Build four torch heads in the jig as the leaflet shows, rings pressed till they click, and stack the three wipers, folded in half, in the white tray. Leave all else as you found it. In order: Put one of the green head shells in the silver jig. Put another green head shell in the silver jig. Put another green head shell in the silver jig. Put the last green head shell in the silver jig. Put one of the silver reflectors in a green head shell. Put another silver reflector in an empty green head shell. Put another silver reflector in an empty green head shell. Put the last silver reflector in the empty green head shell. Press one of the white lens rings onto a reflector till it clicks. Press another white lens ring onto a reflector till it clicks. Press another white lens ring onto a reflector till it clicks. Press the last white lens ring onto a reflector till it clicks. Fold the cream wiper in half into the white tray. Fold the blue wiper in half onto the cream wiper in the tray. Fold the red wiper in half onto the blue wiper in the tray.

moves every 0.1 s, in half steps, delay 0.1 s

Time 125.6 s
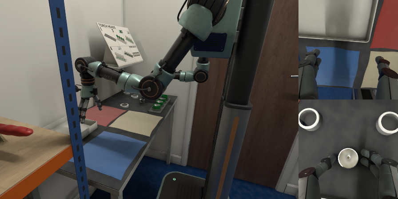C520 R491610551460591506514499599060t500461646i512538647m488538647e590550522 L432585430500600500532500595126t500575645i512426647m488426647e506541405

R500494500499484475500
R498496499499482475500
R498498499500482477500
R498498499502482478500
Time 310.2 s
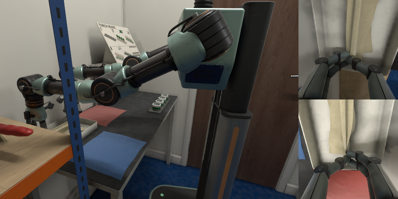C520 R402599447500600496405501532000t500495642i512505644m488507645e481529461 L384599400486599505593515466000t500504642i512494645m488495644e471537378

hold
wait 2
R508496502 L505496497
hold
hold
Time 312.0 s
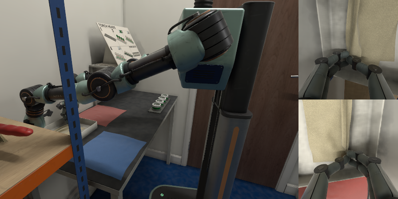C520 R394608450481598502407482532000t500495642i512505644m488507645e482533461 L377608403473596510590529467000t500504642i512494645m488495644e468533378

R499504504501500504500 L499504502503500505500
L502500501501500502500
hold
Rt500521487
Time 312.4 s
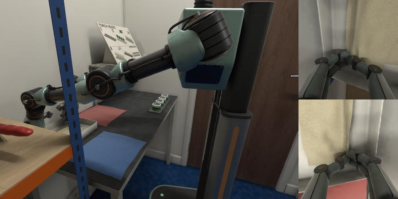C520 R393609450479598503408479532000t500495642i512505644m488507645e483533461 L375610403469595511589532468000t500504642i512494645m488495644e468531378

L507496498
hold
hold
hold
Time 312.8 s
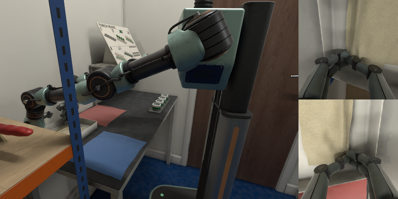C520 R393609450479598503408479532000t500495642i512505644m488507645e483533461 L375610403469595511589533468000t500504642i512494645m488495644e468532378

L509496498t500480488i500518491m500516492
Rt500511494i500492496m500490495 L511496497t500490494i500509495m500507496
Rt500494501i500506501m500504500 L511496497t500508501i500494500m500492501
R504496501t500484503i500515502m500513502 L511496497t500519504i500484502m500483503
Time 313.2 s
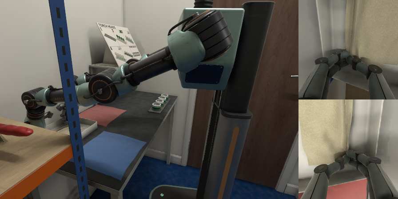C520 R393609450479598503408479532000t500495642i512505644m488507645e483533461 L376610403469595511589532468000t500504642i512494645m488495644e469534378

Rt500481503i500516502m500515502 Lt500522504i500482502m500481503
Rt500485503i500513502 Li500486502m500485502
Rt500494501i500506501m500506501 Lt500508501i500494501m500493501
Lt500505501m500498500
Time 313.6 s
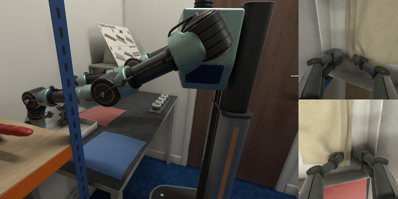C520 R393609450479598503408479532025t500478645i512521646m488521647e482532461 L377609403469594511589533468028t500522645i512477646m488477647e471537377

Lt500505501
hold
Rm500499500 L506500500
R506494502 L506498500
R506490502498500499500 L506494500501500498500t500504501
R508484500494500498500 L506488500499500498500
R511478499491500495500 L507480498499500496500
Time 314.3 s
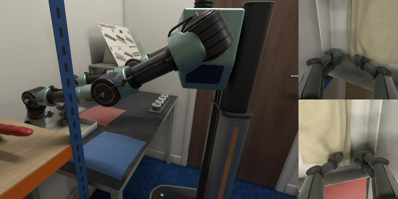C520 R393609450479598502408480532026t500478645i512521647m488521647e483533461 L377609403470595511589532468031t500525645i512477647m488477647e471537377

R514474495488498493500 L509472498499500496500t500499500
R516470494486498492500 L508468494498500493500t500497500
R522470489482498489500 L512468493496500491500
R523472485480498488500 L513470491496500491500
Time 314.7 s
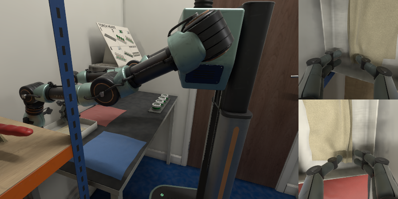C520 R395604449484598494407487533026t500478645i512521647m488521647e484536462 L378604402474596509590528467032t500526646i512477647m488477647e470536378

R521474485482498489500 L512476493498500493500
R520480487486498492500 L510478492497500495500
R515484492489498495500 L510486494499500496500
R512492495 L507490498
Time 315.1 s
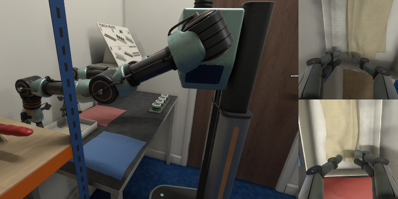C520 R399599446491598481405498533026t500478645i512521647m488521647e484537464 L379599400479598507592522467030t500524646i512477647m488477647e469535377

R507494498499500498500
R504498499499500498500 L504496499498500499500
R504498501
L504496501500500500500
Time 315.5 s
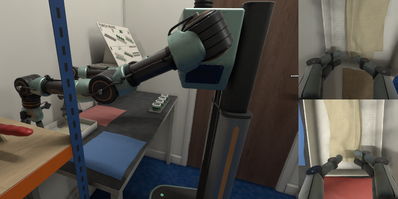C520 R400598445494597478405501532026t500478645i512521647m488521647e484536464 L380599400480598507592521467030t500524646i512477647m488477647e469535377

R504496499
hold
hold
hold
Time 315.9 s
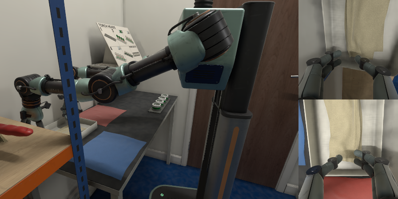C520 R400598445494597478405501532026t500478645i512521647m488521647e484536464 L380598400480598507592521467030t500524646i512477647m488477647e469534377

R502498499
hold
hold
hold
B496501497
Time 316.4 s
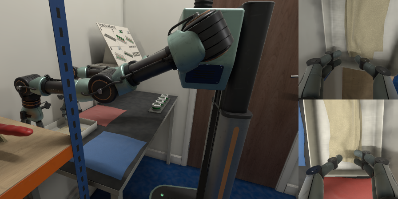C520 R400598445494597478405501532026t500478645i512521647m488521647e483536464 L380598400480598507592521467030t500524646i512477647m488477647e469534377

B484504490
B471507483
B465508480
B471507483
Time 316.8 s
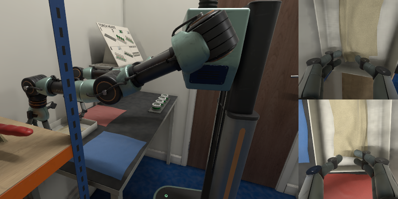C520 R408599448493597478407502536026t500478645i512521647m488521647e491537464 L387599404481598508591520463030t500524646i512477647m488477647e474535378

B485504491
hold
hold
hold
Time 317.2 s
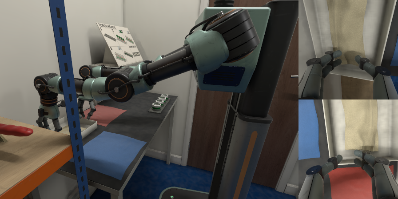C520 R416598449492597479407501538026t500478645i512521647m488521647e500535464 L393598405481598508590521461030t500524646i512477647m488477647e480533377

hold
hold
hold
R502498501
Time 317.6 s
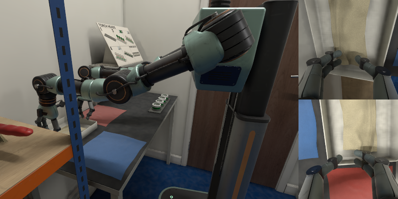C520 R416598449492597479407501538026t500478645i512521647m488521647e500536464 L393598406481598508590521461030t500524646i512477647m488477647e480535378

hold
hold
hold
hold
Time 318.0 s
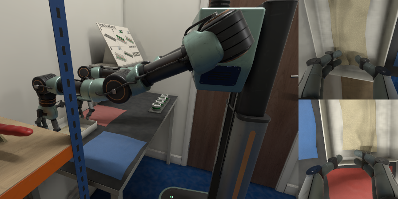C520 R415598449493597479407501538026t500478645i512521647m488521647e500536464 L392599406481598508590521461030t500524646i512477647m488477647e480534378

R504496499
Re496506501 L504496499e498506501
Re498516499 Le498516501
R504496499e498518499 Le498518501
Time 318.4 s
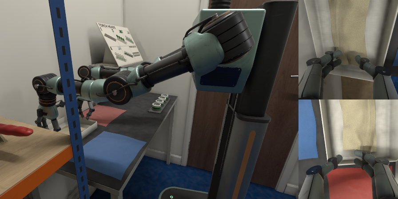C520 R415598449492597479407501538026t500478645i512521647m488521647e500537464 L393598406481598508590521461030t500524646i512477647m488477647e480535378

Re496516499 Le498516501
Re496520501 Le496520501
Re496524501 Le496522501
Re494524500 Le495524503
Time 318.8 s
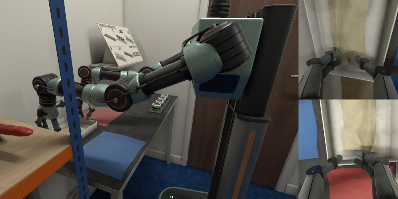C520 R415598449492597479407501538026t500478645i512521647m488521647e500542463 L393598406481598508590521461030t500524646i512477647m488477647e481541378

Re494526500 L502496501e493526502
Re494528500 Le493528502
Re494528500 Le493528502
Re491526502 L504496499e493526502
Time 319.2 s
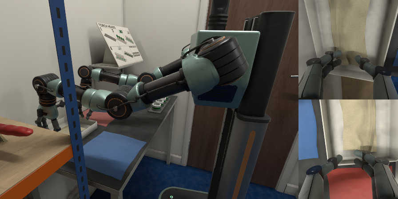C520 R415598449492597479407501538026t500478645i512521647m488521647e500550462 L393598406481598508590521461030t500524646i512477647m488477647e481549378

Re491524502 Le491526502
Re491524502 Le491524502
Re491524502 Le491522502
Re491522502 Le491522502
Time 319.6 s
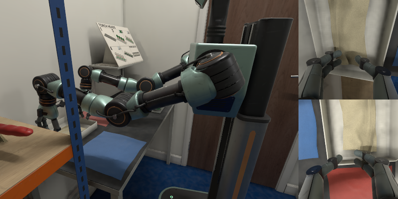C520 R415598449492597479407501538026t500478645i512521647m488521647e499556462 L393598406481598508590521461030t500524646i512477647m488477647e480556379

Re491522504 Le491520502
Re491520504 Le489520501
Re491520504 Le489520501
R502498501e491520504 Le489518501
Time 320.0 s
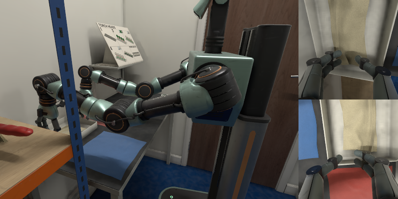C520 R416598449492597479407501538026t500478645i512521647m488521647e497562462 L393598406481598508590521461030t500524646i512477647m488477647e478562379

Re489520503 Le489518501
Re491518504 Le491516502
Re491512504 Le492512500
Re493508502 L502498501e494508500
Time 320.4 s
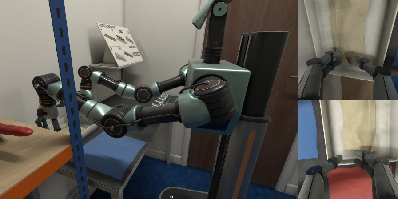C520 R415598449492597479407501538026t500478645i512521647m488521647e495568462 L393598406481598508590521461030t500524646i512477647m488477647e477567379

Re495506503 Le494506500
Re495504503 L502500499e496504499
R502500501 Le496502499
hold
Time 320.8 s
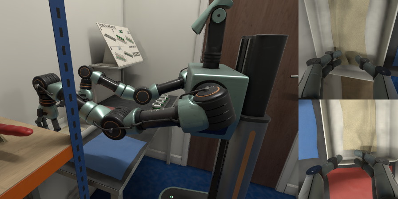C520 R415598449492597479407501538026t500478645i512521647m488521647e494570462 L393598406481598508590521461030t500524646i512477647m488477647e476569380

hold
hold
hold
R502502499502500501500t500504500i500495500m500494500 L503502497t500494500i500505500m500505500
R503504497504500499500 L502504494499500498500
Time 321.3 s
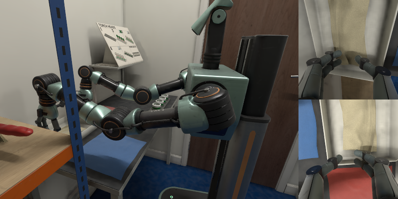C520 R415598449492597479407501538026t500478645i512521647m488521647e494570463 L393598405481598508590521461030t500524646i512477647m488477647e476569380

R502506492507498498500t500504500i500495500 L501506488495498495500t500494500i500505500m500505500
R499508489509498498500t500504500i500495500m500497500 L500506484494496492500t500495500i500506500m500505500
R497512487511498497500t500505498i500495498m500495498 L500510477494496492500t500498500i500501500m500501500
R496516482514498493500t500502500i500498500m500499500 L499516473492496490500t500492497i500506498m500506498
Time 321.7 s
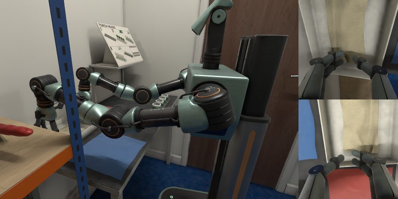C520 R415600447494599484407500537015t500483645i512516647m488515647e494569461 L393600403485599505591515462017t500517646i512483647m488482647e474567379

R497518481516496494500t500505499i500496499m500495499 L500518471491496487500t500499500i500503500m500503500
R498518483516496496500t500509497i500492498m500492498 L500516471490496489500t500495498i500504499m500504499
R500514485511498497500t500501500i500499500m500499500 L500512477492496492500t500492497i500507498m500506498
R501510488509498496500t500497502i500502501m500504501 L501508482494496492500t500501500i500500501m500500501
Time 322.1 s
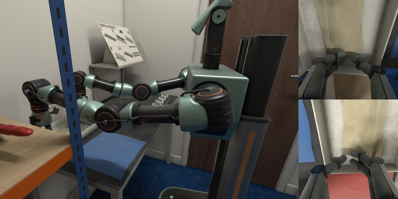C520 R414604443499600495406501535002t500490643i512510645m488509645e493562457 L392604396494600498593505464009t500513645i512487646m488486646e472560377

R502506494507498498500 L504504486t500504502i500498501m500499501
R503502497504500499500i500503501m500504501 L506502491499498498500
R504500499502500501500t500499500
Lt500501500
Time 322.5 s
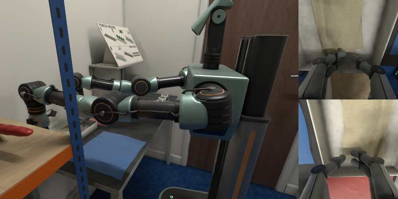C520 R413606442501600500406501534011t500485646i512513647m488514647e491555456 L391606394498600495594501466011t500515646i512486647m488487647e470552376

L506498500
hold
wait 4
R508500502
hold
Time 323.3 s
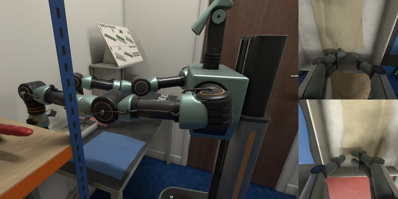C520 R413606442501600500406501534011t500485645i512514647m488514647e491555456 L391606394498600495594501466012t500515645i512486647m488486647e470552376

hold
hold
R504498501 L506500500
R502502501 L507502498
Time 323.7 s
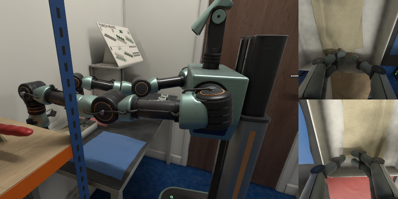C520 R414606442501600500406501534011t500485645i512514647m488514647e492557455 L391606394498600495594501466012t500515645i512486647m488486647e470552376

R501506502 L507504498501502502500
R501508502499500502500 L507510498
R499512502499500504500 L507514498501500502500
R499514502 L505512497503500503500
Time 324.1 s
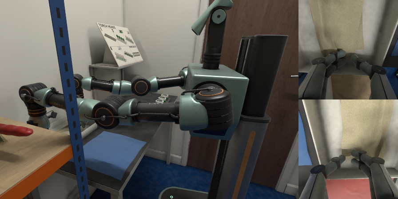C520 R413608442500600500406500534011t500485645i512514647m488514647e491555456 L392608394496600496594502465012t500515645i512486647m488486647e471556375

R501510502501500502500 L507512498
R503506503 L507508498501500502500
R504506501499500502500 L506506500
R504502501
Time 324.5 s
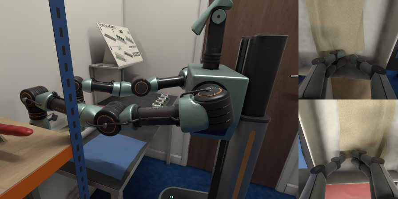C520 R412610443499600500406499534011t500485645i512514647m488514647e491556456 L392611393495600498594504466012t500515645i512486647m488486647e472562375

L504500501
R506502502
L502500499
hold
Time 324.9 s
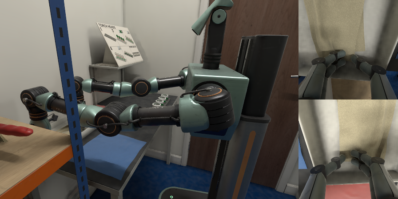C520 R412611443498600500406498534011t500485645i512514647m488514647e492556456 L392611393494600498594504466012t500515645i512486647m488486647e472563375

L504500499
Rt500499501m500501500
hold
Rt500503500i500496500m500496500 Lt500496500i500504500m500504500
Rt500505500i500495500 Li500505500m500505500
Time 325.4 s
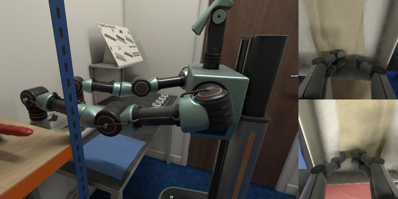C520 R412611443498600500406498534011t500485645i512513647m488514646e492556456 L392611393494600498594504466012t500515645i512486647m488486647e472563375

R506500502i500495500m500495500 Lt500496500
Rt500505500i500495500m500495500 Lt500496500i500505500m500505500
Rt500505500i500495500m500495500 Lt500496500i500505500m500505500
Rt500505500i500495500m500495500 Lt500496500m500505500
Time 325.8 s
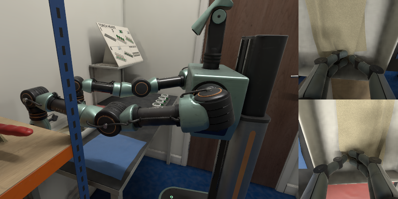C520 R412610443498600500406498534001t500490645i512508647m488509647e492557456 L392611393494600498594505466001t500510645i512491646m488492647e472563375

Rt500505500i500494500m500495500 Lt500495500i500505500m500505500
Rt500506500i500494500m500494500 Lt500495500i500505500m500506500
Rt500506499m500494499 Lt500495500i500506500
Rt500507497i500494497m500494497 Lt500494499i500506499
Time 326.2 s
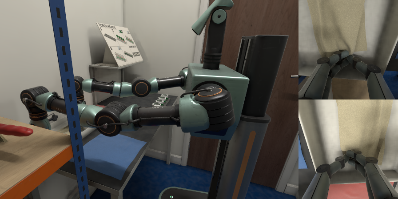C520 R412610443498600500406498534000t500494646i512503648m488506648e492557456 L392611393494600498594505466000t500506646i512494648m488497647e472563375

Rt500519490i500485492m500484492 Lt500488494i500511495m500510495
Rt500528482i500478487m500476487 Lt500477486i500520489m500519489
Rt500529480i500477486m500475486 Lt500470479i500527484m500524485
Rt500525482m500482489 Lt500472481i500526485
